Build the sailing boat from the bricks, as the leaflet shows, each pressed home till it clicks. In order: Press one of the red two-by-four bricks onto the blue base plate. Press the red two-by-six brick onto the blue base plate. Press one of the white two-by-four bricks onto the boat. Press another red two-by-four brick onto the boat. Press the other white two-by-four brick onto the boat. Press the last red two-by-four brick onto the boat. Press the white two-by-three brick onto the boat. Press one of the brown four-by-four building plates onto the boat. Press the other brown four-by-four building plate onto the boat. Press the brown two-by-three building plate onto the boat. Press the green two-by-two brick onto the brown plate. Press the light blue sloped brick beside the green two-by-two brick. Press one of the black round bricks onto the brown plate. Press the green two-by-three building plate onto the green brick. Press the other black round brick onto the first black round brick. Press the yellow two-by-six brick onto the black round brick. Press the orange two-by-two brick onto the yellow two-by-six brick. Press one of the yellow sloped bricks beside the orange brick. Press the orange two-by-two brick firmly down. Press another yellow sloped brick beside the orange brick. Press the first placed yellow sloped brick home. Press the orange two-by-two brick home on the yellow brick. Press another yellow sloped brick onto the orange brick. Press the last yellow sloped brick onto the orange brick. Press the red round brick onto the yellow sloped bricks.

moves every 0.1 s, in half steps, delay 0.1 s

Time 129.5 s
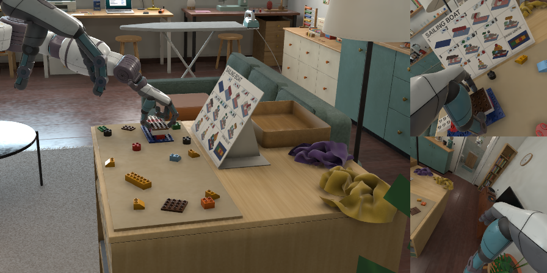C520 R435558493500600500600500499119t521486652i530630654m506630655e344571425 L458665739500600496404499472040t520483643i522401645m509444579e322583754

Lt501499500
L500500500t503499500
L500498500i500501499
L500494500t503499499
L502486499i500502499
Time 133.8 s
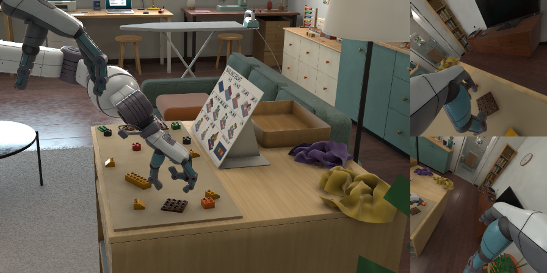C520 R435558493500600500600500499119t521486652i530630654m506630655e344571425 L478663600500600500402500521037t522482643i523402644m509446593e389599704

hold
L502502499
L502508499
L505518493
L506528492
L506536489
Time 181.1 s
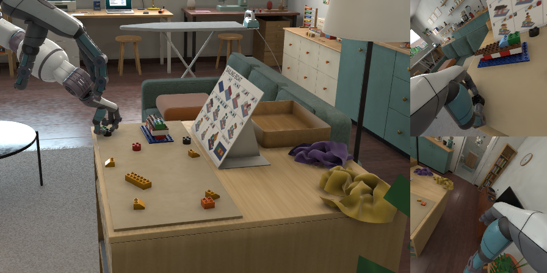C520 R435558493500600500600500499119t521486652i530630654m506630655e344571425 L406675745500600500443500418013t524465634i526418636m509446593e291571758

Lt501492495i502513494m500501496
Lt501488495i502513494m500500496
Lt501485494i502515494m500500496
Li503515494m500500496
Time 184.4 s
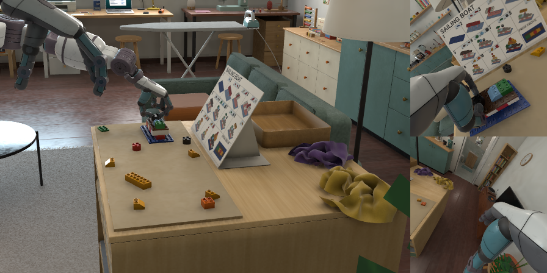C520 R435558493500600500600500499119t521486652i530630654m506630655e344571425 L453661754501600500404500470013t525466633i527421636m509444578e315581756

hold
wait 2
L501502502500502500500
L503500500500504500500
L503500503
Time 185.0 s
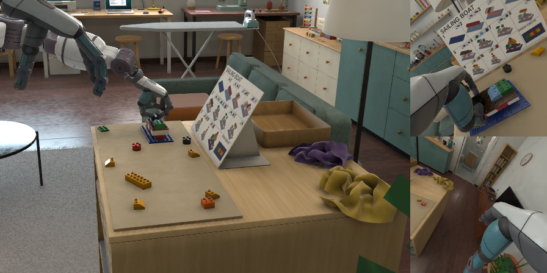C520 R435558492500600500600500499119t521486652i530630654m506630655e344571425 L453661755501600500404501471013t525466633i527421636m509444578e315581756

L500500503
hold
L499502498
L499502496
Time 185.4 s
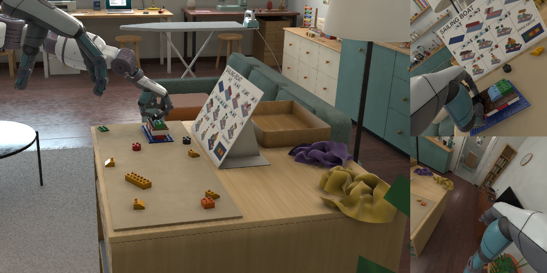C520 R435558493500600500600500499119t521486652i530630654m506630655e344571425 L453661755501600500404501472013t525466633i527420636m509444578e315581756

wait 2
L497502500
L498502501
hold
L501506502
L501508502t501488495i502514493
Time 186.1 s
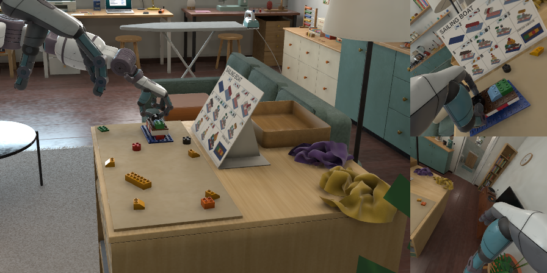C520 R435558492500600500600500499119t521486652i530630654m506630655e344571425 L453661755501600500404501472013t525466633i527420636m509444578e315581756

L498514501
L498520501t501486494i502516492
L497522503
L498522504
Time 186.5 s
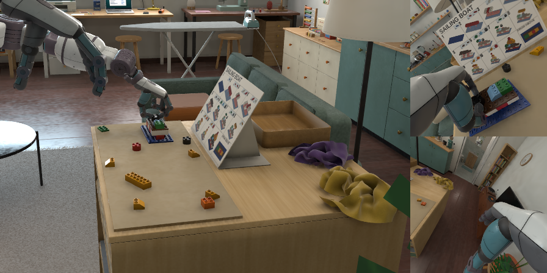C520 R434558492500600500600500499119t521486652i530630654m506630655e344571425 L453662754501600500404501472013t525466633i526420635m509444578e315581756

L497522505500500503500
L498520504
L498514504
L500508503
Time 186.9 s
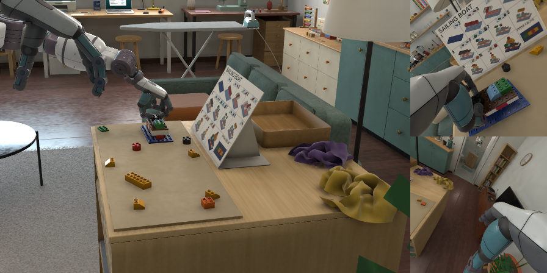C520 R434558492500600500600500499119t521486652i530630654m506630655e344571425 L453662754500600500404500472013t525466633i526420635m509444578e316581756

L500506503
hold
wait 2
Lt501490497i502512495
L498504501t500497499i500504499
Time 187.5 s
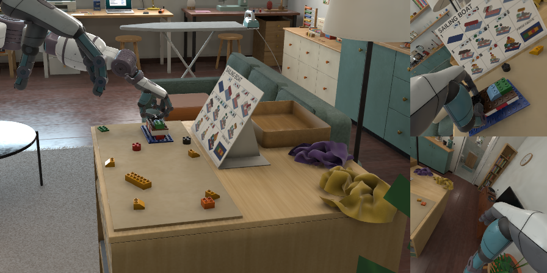C520 R435558492500600500600500499119t521486652i530630654m506630655e344571425 L453662754500600500404500472014t525466633i526419635m509444578e316581756

L498502501t500501500i500499500
hold
L498496501t500502500i500499500
L498486501i500499500
L498464501t500504501i500497500
L493446501t500505500i499494500m500501504
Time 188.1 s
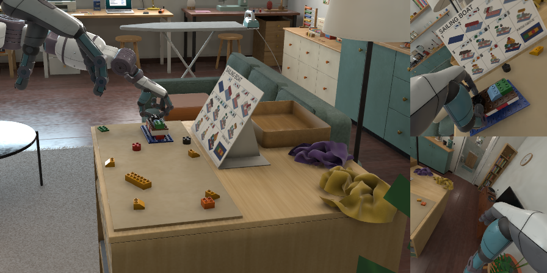C520 R435558493500600500600500499119t521486652i530630654m506630655e344571425 L452659755500600500404500472017t525468633i526417635m509444578e315581756

L474440504500496500500t500503500m500502509
L447450506500492500500m500502509
L414468509500488500500m500500508
L389484513500484500500m500500506
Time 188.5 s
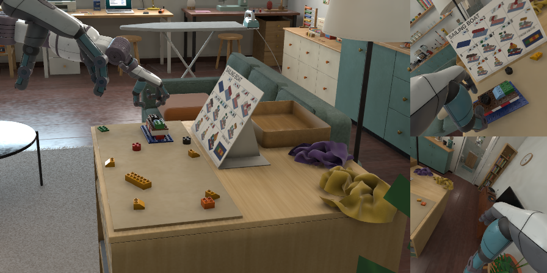C520 R435558492500600500600500499119t521486652i530630654m506630655e344571425 L443649755500600500405500468022t525472633i525412636m509446588e304576758

L370500516500480500500
L362512515499480498500e377454499
L360532516500480500500
L367548515498482501500
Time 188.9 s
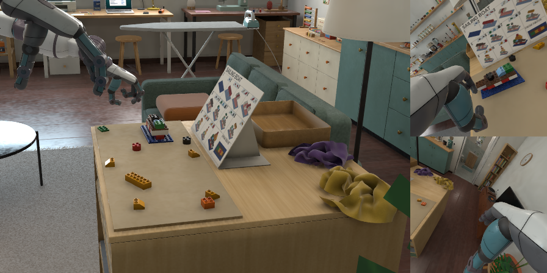C520 R435558493500600500600500499119t521486652i530630654m506630655e344570425 L417651759502600501411502455022t525472633i525412636m509446592e281566758

L386560512498484501500
L412558508498488501500
L444542506498492501500m500500501
L471526504
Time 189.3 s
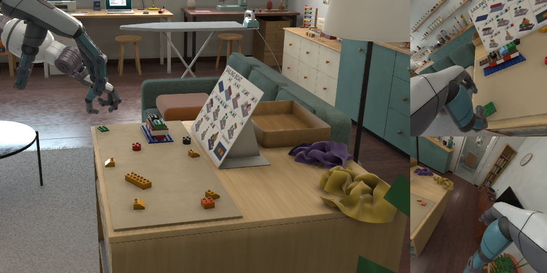C520 R434558493500600500600500499119t521486652i530630654m506630655e344571425 L398662761501600501415501447022t525472633i525412636m509446592e269561756

L490510501
hold
hold
L500504500500498500500
L502510499
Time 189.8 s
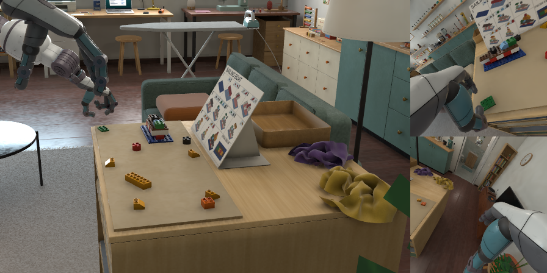C520 R435558493500600500600500499119t521486652i530630654m506630655e344571425 L397663761501600500415501447022t525472633i525412636m509446593e269560756

L505524496
L509536495e520518504
L509546495501500502500e524522506
L506548495
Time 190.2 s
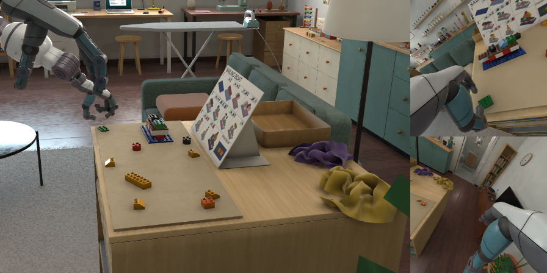C520 R435558493500600500600500499119t521486652i530630654m506630655e344571425 L398668760501600500416501446022t525472633i525412636m509446593e272563756

L504542499
L500542500500498500500
L499530498
L499518498
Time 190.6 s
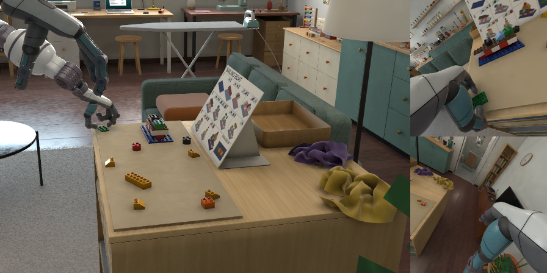C520 R435558493500600500600500499119t521486652i530630654m506630655e344571425 L398677760500600501416501445022t525472633i525412636m509446593e276565757

L500508500
hold
hold
hold
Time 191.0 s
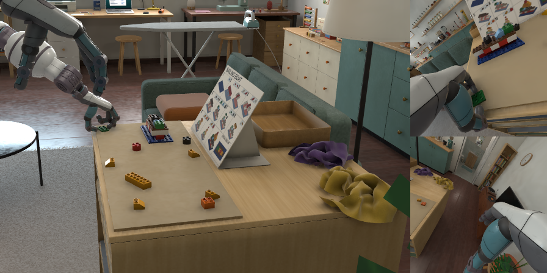C520 R435558492500600500600500499119t521486652i530630654m506630655e344571425 L399678760501600501416501445022t525472633i525412635m509446593e276565757

L500500500t499496500i500503501
L499496498t500493500i501506501
L499496498t500490500i501509500
Lt500491500i501507500
Lt500498500i500501500
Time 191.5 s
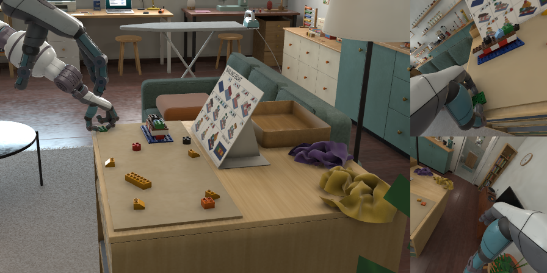C520 R435558493500600500600500499119t521486652i530630654m506630655e344571425 L398677760501600501416501445012t524465634i526418636m509446593e276565757

Lt500501498i501504498m500500498
Li501505497m500500497
Lt500498498i501507498m500500496
Lt501495499m500500496
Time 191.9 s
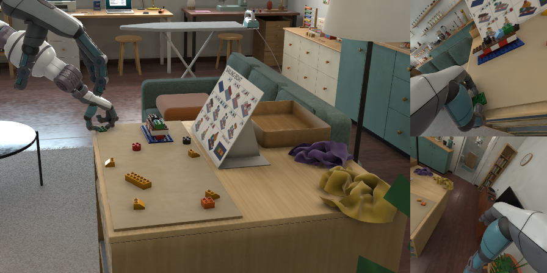C520 R435558493500600500600500499119t521486652i530630654m506630655e344571425 L398677760500600501416501445013t524467633i526420635m509446591e276565757

Lt501495498i501506498m500500497
Lt501493497i501507497m500500497
Li501508497
Lt500492497
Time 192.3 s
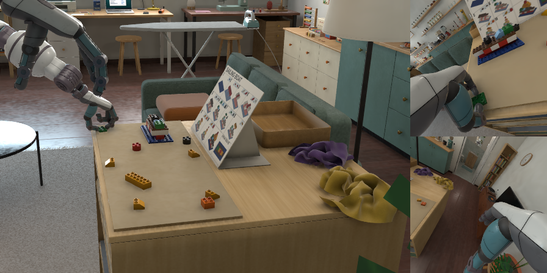C520 R435558493500600500600500499119t521486652i530630654m506630655e344571425 L398677760500600501416501445012t525466633i526420636m509446586e276565757

L501498502i501509496m500500499
L501492502
L509476498500502500500t501491497i502511496m500499498
L523452490500504500500t501490496
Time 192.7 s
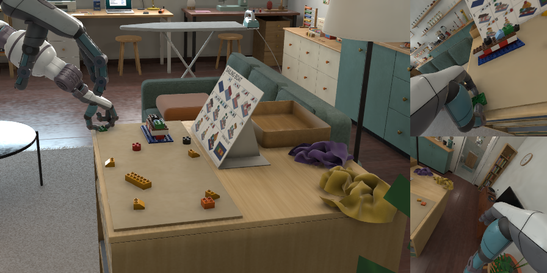C520 R435558493500600500600500499119t521486652i530630654m506630655e344571425 L399675760500600501416501446013t524466634i526420636m509446585e275565757

L548430482500506500500
L577416470500510500500t501489495i502512494m500500499
L602422461500514500500
L618440455500516500500t501488495i502513494m500500498
